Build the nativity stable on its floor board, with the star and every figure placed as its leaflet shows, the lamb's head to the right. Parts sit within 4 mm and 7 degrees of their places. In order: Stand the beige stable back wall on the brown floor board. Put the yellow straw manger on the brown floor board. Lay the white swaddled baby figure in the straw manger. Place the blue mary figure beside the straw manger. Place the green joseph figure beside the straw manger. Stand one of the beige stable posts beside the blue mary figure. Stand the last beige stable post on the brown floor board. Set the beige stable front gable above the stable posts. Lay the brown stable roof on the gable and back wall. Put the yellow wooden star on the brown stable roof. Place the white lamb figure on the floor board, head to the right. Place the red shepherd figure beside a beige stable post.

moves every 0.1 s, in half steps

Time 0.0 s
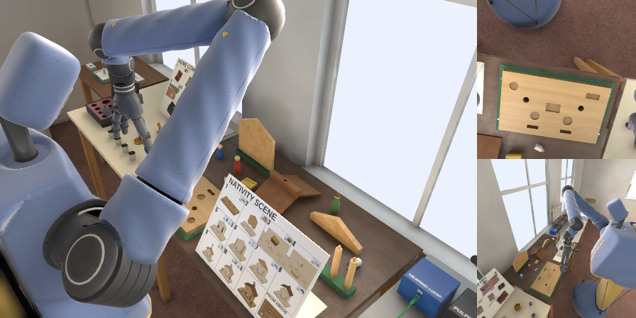C537 R416678509500600500430500571152t500408677i515590678m485590678e508563455

R497498500
R498496499
R497490498e503494500
R496480499e502484501
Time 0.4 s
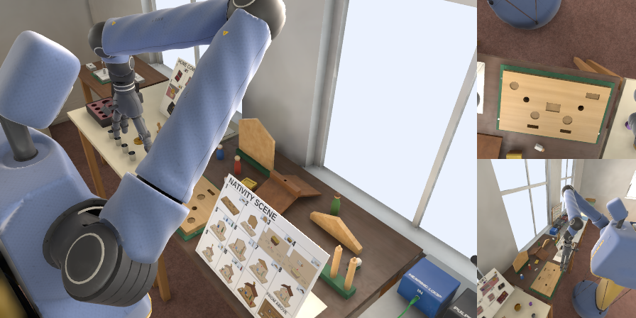C537 R416676509499600500430500571152t500408677i515590678m485590678e508562455

R497472500e502474501
R497466500e502468501
R497458500e503462500
R496450499e502458497
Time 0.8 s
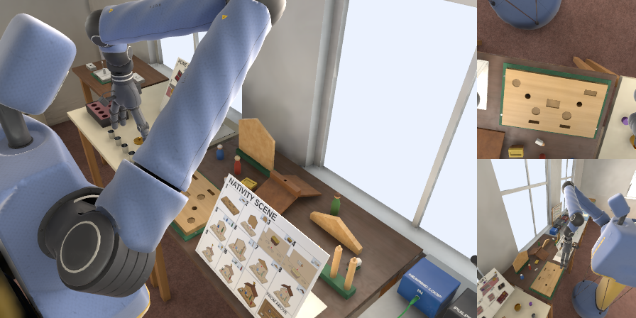C537 R416668509500600500430500571152t500408677i515590678m485590678e508555455

R497448498e502458497
R498454499e503460500
R497456500e502460501
R497456500e502460501
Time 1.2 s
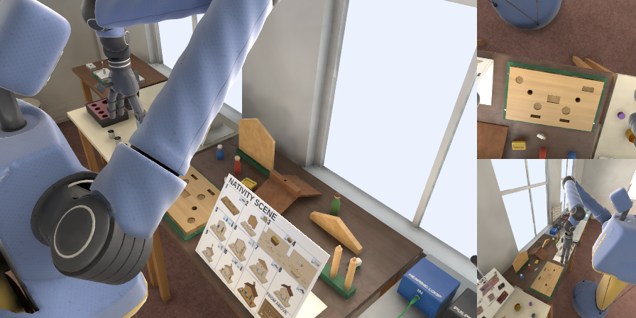C537 R416659509500600500430500571152t500408677i515590678m485590678e508545454

R497456500e502460501
R497456500e503460500
R496458499e502462501
R496456499e503462500
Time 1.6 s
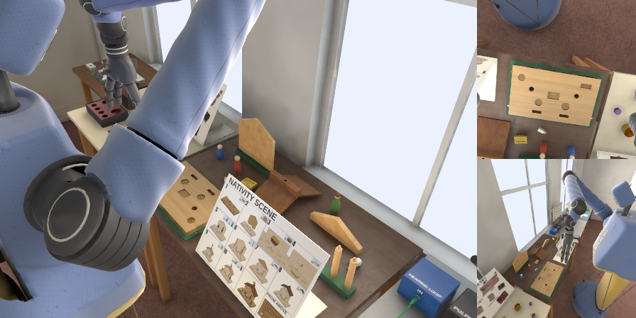C537 R416649509500600500430500571152t500408677i515590678m485590678e508536454

R497458500e503462500
R497460500e503462500
R498462499e503464502
R498458499e503462502
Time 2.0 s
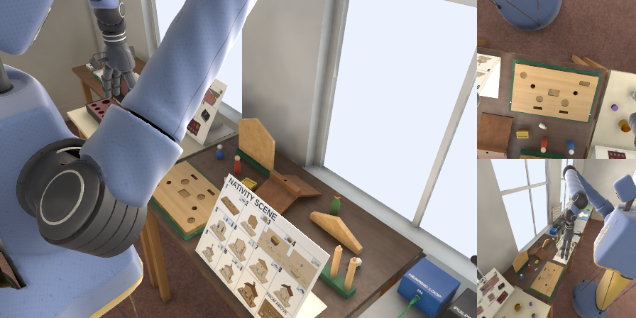C537 R416641509500600500430500571152t500408677i515590678m485590678e508527454

R496456499e502458501
R496454499e502458501
R496454499e503458500
R497454500e503458500
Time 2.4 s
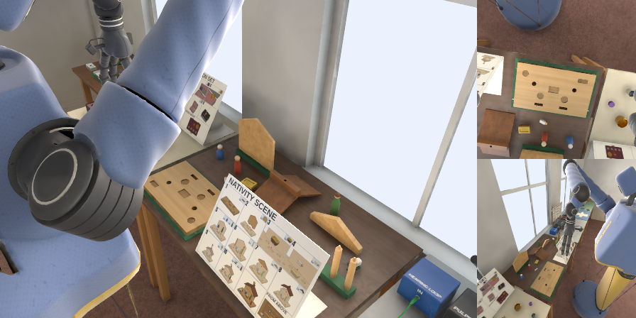C537 R416630509500600500430500571152t500408677i515590678m485590678e508517454

R497456500e503460500
R497458500e503462500
R496458499e503462500
R496458499e503462500
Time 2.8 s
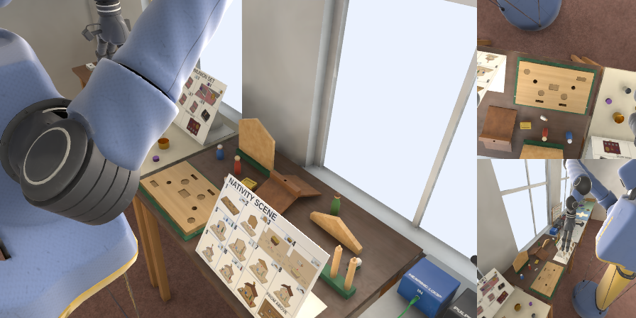C537 R416621509499600500430500571152t500408677i515590678m485590678e508508454

R497460498e503464502
R498458499e504462501
R497458500e502460501
R496464499e502464504
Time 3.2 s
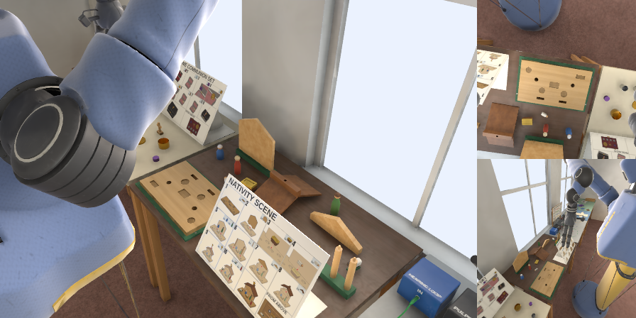C537 R416613509500600500430500571152t500408677i515590678m485590678e508499454

R496472499e503470505
R497480500e503482502
hold
hold
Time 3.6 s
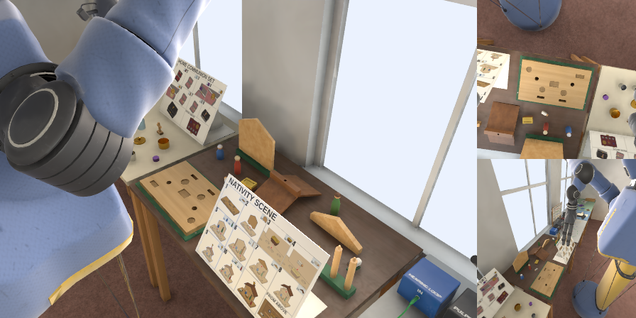C537 R416610509500600500430500571152t500408677i515590678m485590678e508494455

hold
hold
hold
B501506504
B503519514
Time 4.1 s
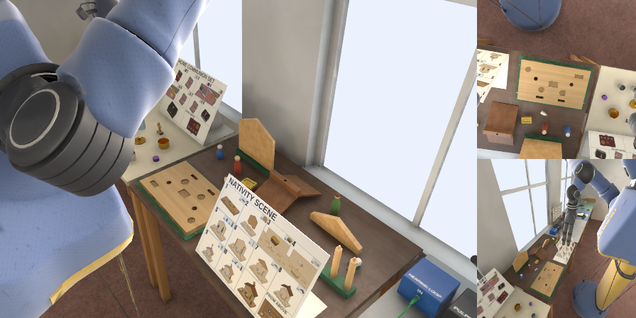C537 R415609509499600500429499570152t500408677i515590678m485590678e507494456

B505533524
B506543532
B506547535
B506544532
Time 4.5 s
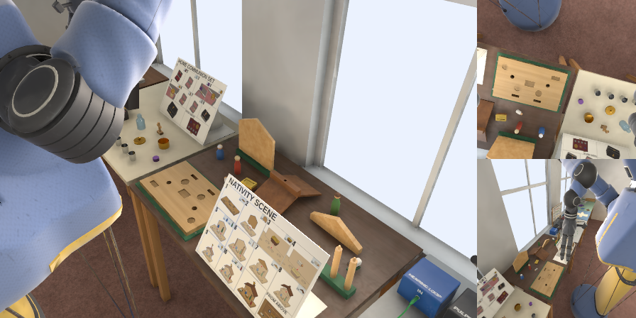C537 R390610529500600499423500563152t500408677i515590678m485590678e489495481

B505534525
B503519514
hold
hold
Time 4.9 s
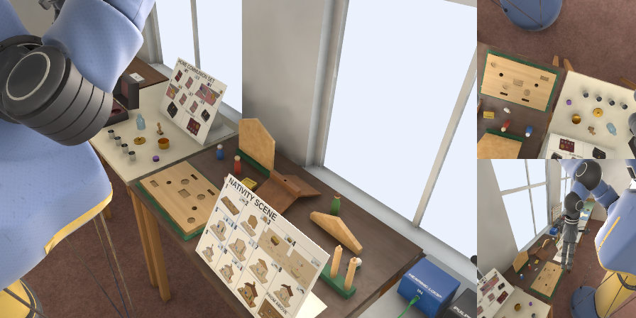C537 R382610533500600499421500561152t500408677i515590678m485590678e482494492

hold
hold
hold
hold
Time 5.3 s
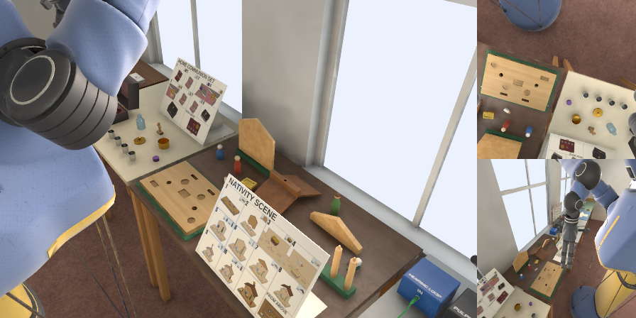C537 R382610533500600499420500561152t500408677i515590678m485590678e480495493

hold
hold
R502496493
hold
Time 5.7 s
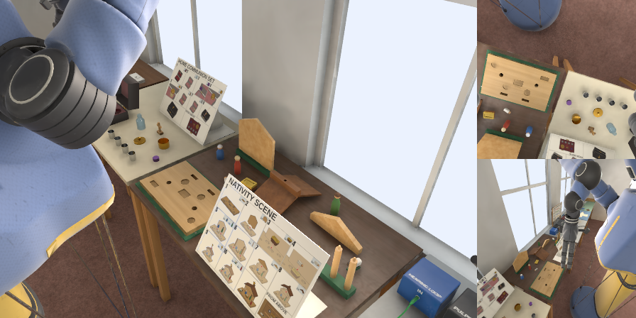C537 R383609533500600500421500561152t500408677i515590678m485590678e481494492

R499490499
R497476500t500501500i500499500m500499500
R504472502500496500500t500503501i500498501m500498501
R515482505500492500500t500509504i500493503m500493503
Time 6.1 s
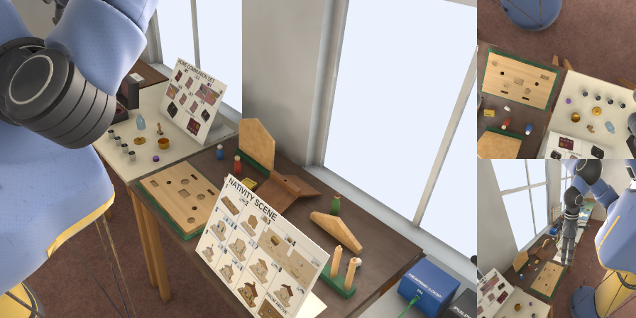C537 R384606533499600500420500560152t500409677i515589678m485589678e482493490

R532500511500490500500t500502501i500498501m500498501
R545516518500488500500t500510503i500492502m500492502
R552526523500486500500t500498497i500500498m500500498
R555532525501484499500t500499497i500500498m500500498e531514492
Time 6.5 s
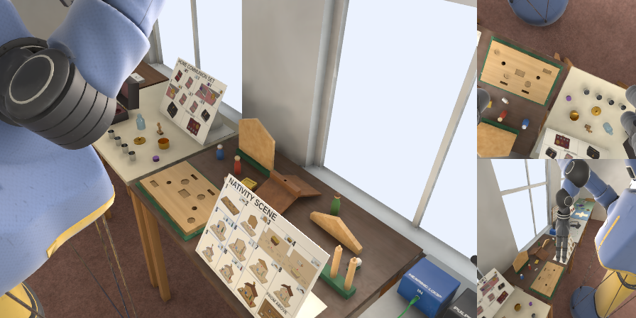C537 R395610537499600500414499551145t500416679i515583680m485583680e489495488

R556532527501484499500t500498497i500501498m500501498e530512491
R553532524500484497500t500503499i500498499m500498499
R552532525501484499500t500505500i500496500m500496500
R553534527501484499500t500505500i500496500m500496500
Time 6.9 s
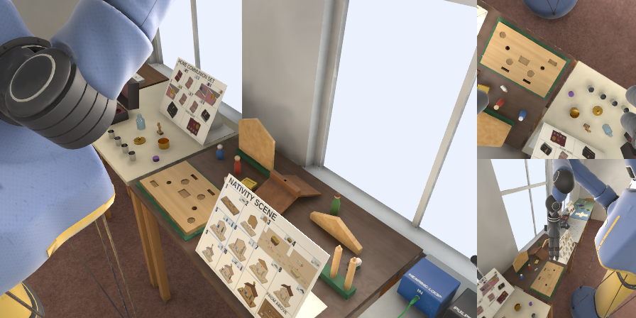C537 R407617543500600500408500540140t500418677i515581679m485581679e495498487

R555534525500484500500i500496500m500496500
R555534525500484500500t500503500i500496500m500496500e527520494
R555534525501484499500t500505500i500497500m500497500e524516494
R552534525501484499500t500503500i500496500m500496500e524518496
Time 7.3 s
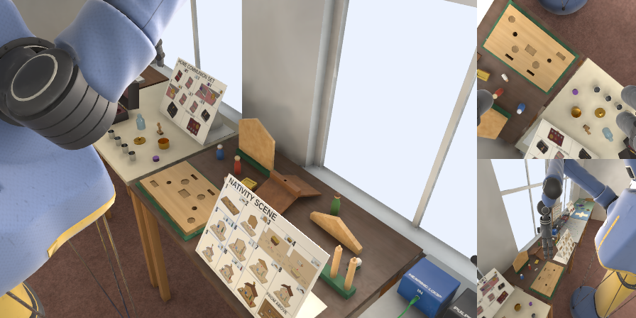C537 R419625549499600499404500529132t500422677i515577679m485577679e501502485

R552534525501484499500t500508500
R553534527501486499500t500502500i500496500m500496500
R555534525501486499500t500506500i500496500m500496500
R555534525501484499500t500504501i500494501m500494501
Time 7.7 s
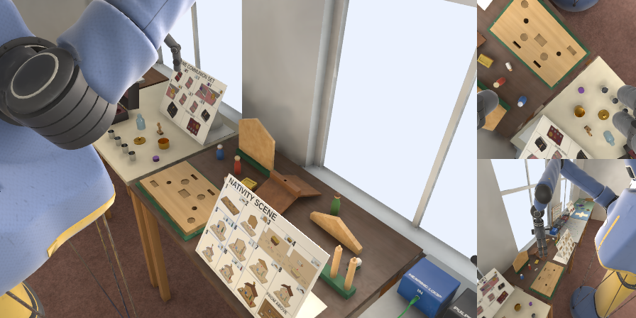C537 R432634555500600499401500516121t500429677i515572679m485572679e507507485

R555536525501484499500t500500499i500498500m500498500e518518496
R555536525501484499500t500506499i500491499m500491499
R552534525501484499500t500508499i500491499m500491499
R552534525501484499500t500503501i500500499m500500499
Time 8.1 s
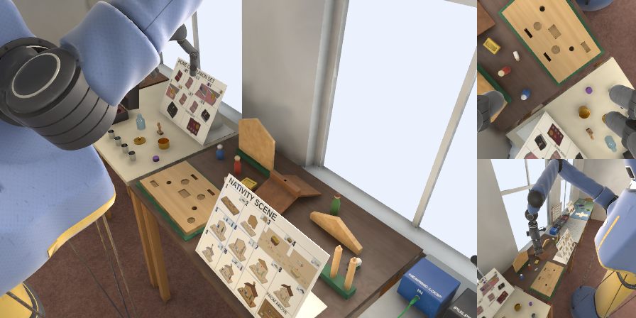C537 R445642561500600499400500504105t500436676i515563678m485563678e511511484

R553534524501484499500t500509501i500494501m500494501
R555534525501484499500t500498500i500495500m500495500
R553536524501484499500t500507499i500490500m500490500e513520502
R553536524501484499500t500500499i500498500m500498500e511520503
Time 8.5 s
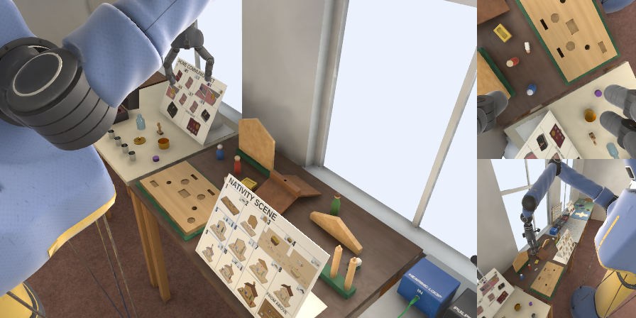C537 R456650566500600499400500493099t500438677i515558678m485558678e514516485

R553534524501484499500t500512500i500492500m500492500e513524505
R553534524501484499500t500504500i500495500m500495500e513526505
R553536524501486499500t500509500e511526506
R553534524501486499500t500506500i500495500m500495500e510528507
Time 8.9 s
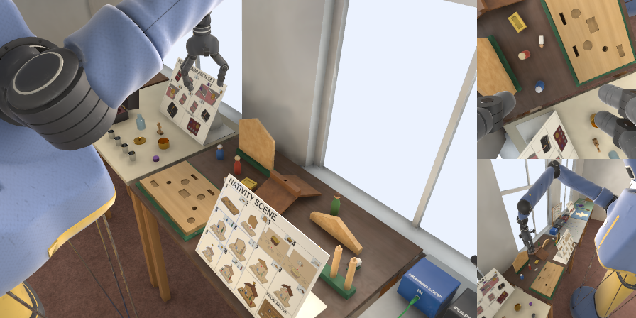C537 R470659572500600499402500479083t500447677i515552678m485552678e516520485

R553534524501484499500t500504500i500495500m500495500e507524507
R553536524501484499500t500504500i500495500m500495500e505526509
R553536524501484499500t500505500i500495500m500495500e507528510
R555536523501484499500i500495500m500495500e505530511
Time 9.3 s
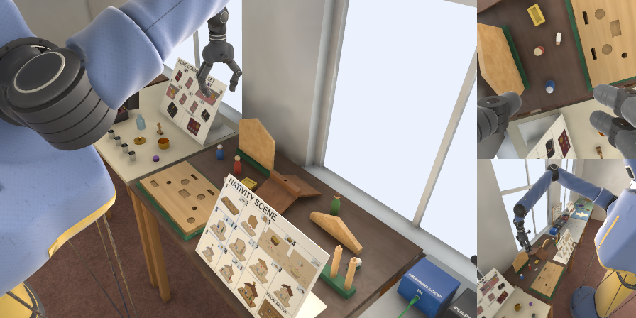C537 R481666577500600499405500469073t500452677i515547678m485547678e517525487

R553534524501484499500t500505500i500495500m500495500e514544509
R553536524501484499500t500505500i500495500m500495500e522558506
R555536523501484499500t500505500i500495500m500495500
R555538523501484499500t500505500i500495500m500495500e508544512
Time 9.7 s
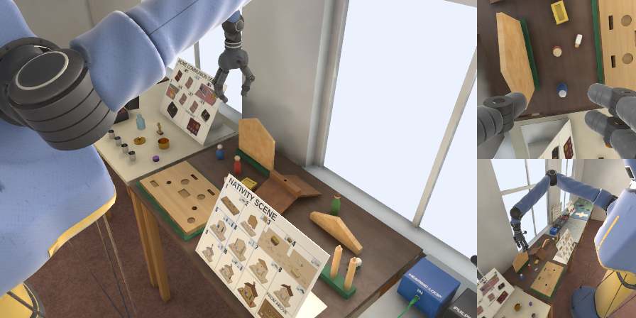C537 R495676583500600499410499456060t500458677i515541678m485541678e520534489

R550536524501484499500t500505500i500495500m500495500e510552513
R550536524501484499500t500505500i500495500m500495500e515566510
R552536525501484499500t500505500i500494500m500494500e511564512
R553538524501484499500t500505500i500494500m500494500e504556513
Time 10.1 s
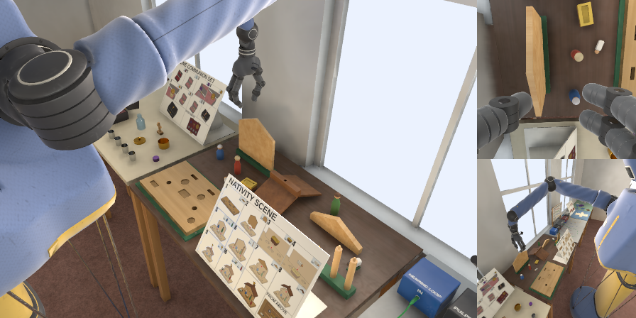C537 R507685589499600500417499445048t500464677i515535678m485535678e523546491

R548538521501486499500t500505500i500494500m500494500e498550516
R538542519501486499500t500502500i500498500m500498500e495554518
R524536516501490499500t500509498i500493498m500493498e497556517
R511528509t500501500i500499500m500499500e501550510
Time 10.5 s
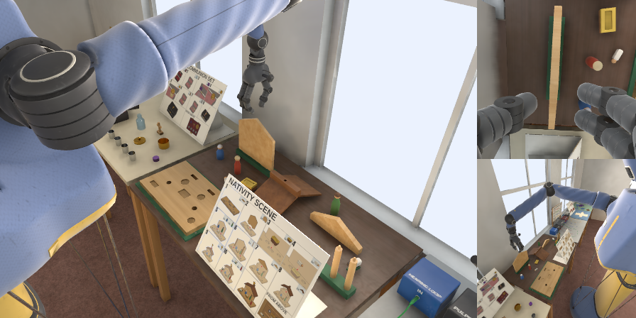C537 R515694593499600499422499438036t500471676i515529678m485529678e523556493

R504516502t500510497i500492498m500492498e503532503
Rt500500501i500500501m500500501e498516504
Rt500498501
R496496501500498497500
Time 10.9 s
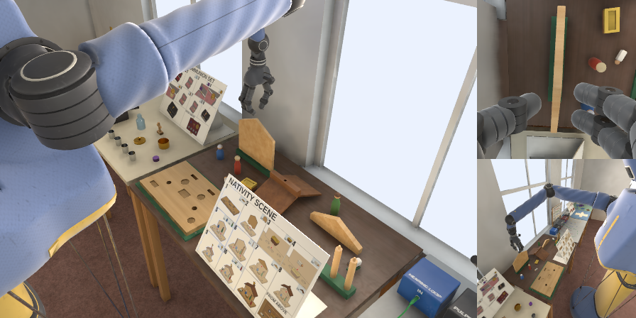C537 R515695593499600500422499438034t500472676i515528678m485528678e524559493

hold
Ri500501500m500501500
R496506496
R493522493
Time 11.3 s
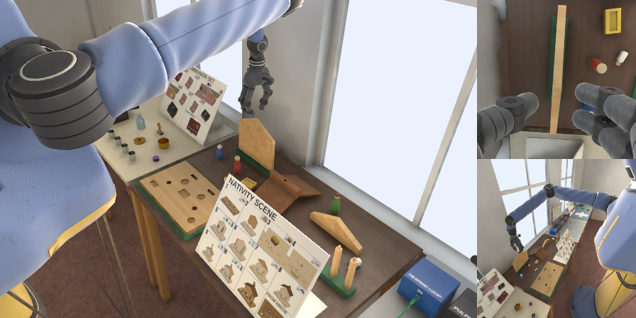C537 R515697593500600500422500437036t500470677i515528678m485528678e523559494

R493540493
R493552496
R496552498
R497544500
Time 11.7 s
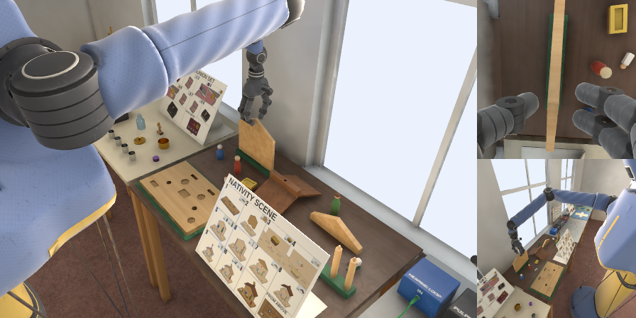C537 R514707592500600500422500437036t500470677i515529678m485529678e523566495

R497532497
R497522497
R497512497
R497504500
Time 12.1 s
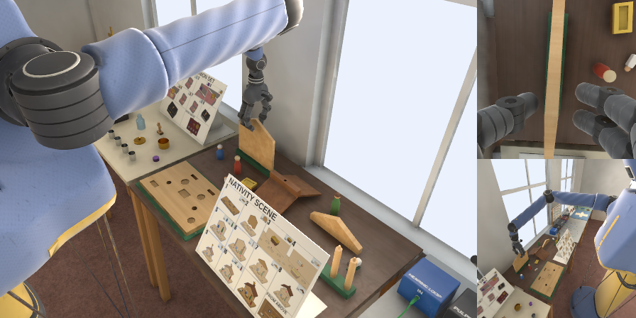C537 R514713592500600500422500437036t500470677i515529678m485529678e523570496

hold
Rt500501500i500499500m500499500
Rt500505500i500495500m500495500
hold
Rt500505500i500495500m500495500
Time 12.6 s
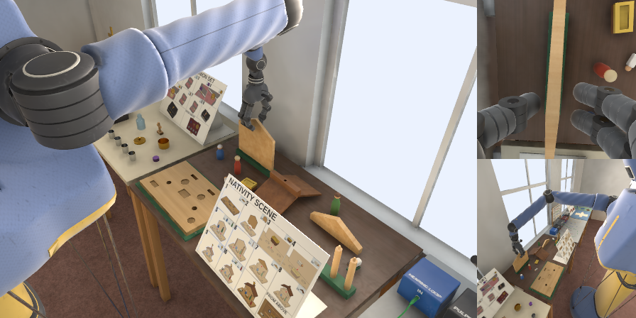C537 R514713592500600500422500437030t500473677i515525678m485525678e523571496

Rt500505500i500495500m500495500
Rt500505500i500495500m500495500
Rt500505500i500495500m500495500
Rt500505500i500495500m500495500
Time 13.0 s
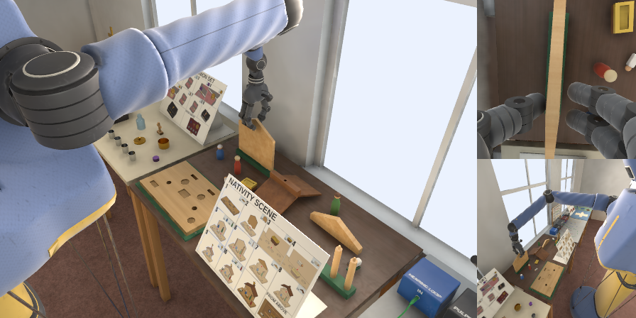C537 R514713592500600500422500437020t500478677i515521678m485521678e523571496

Rt500505500i500495500m500495500
Rt500505500i500495500m500495500
Rt500505500i500494500m500494500
Rt500501500i500499500m500498500
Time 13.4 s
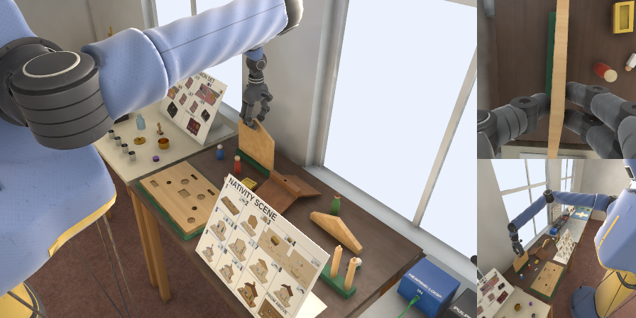C537 R514713592500600500422500437009t500484677i515515679m485515679e523571496

Rt500508496i500494497m500494497
R496498498t500516492i500488494m500488494
Rt500522489i500484492m500484492
R497490500i500484493
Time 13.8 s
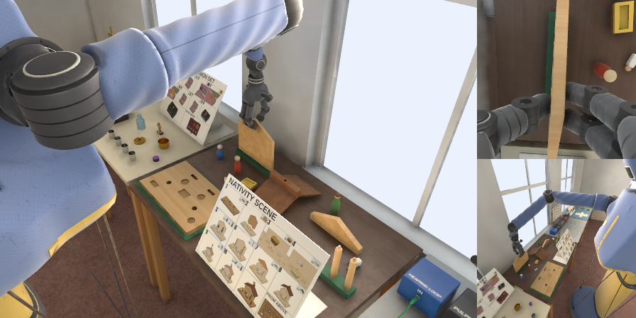C537 R514713592500600500422500437007t500485676i515514678m485514678e523571496

R497480500
R496472498m500485494
R497470497
R497470497
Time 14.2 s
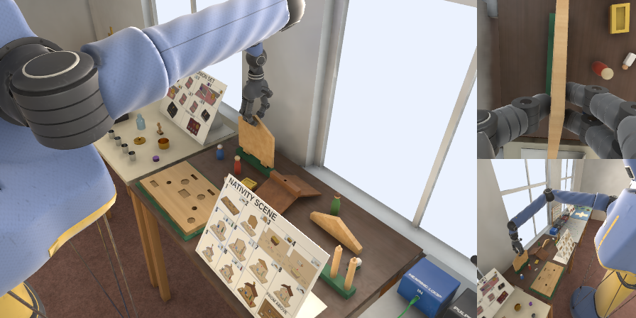C537 R514708592500600500422500437006t500485676i515514678m485514678e523568495

R497476500500498500500
R497484500
hold
hold
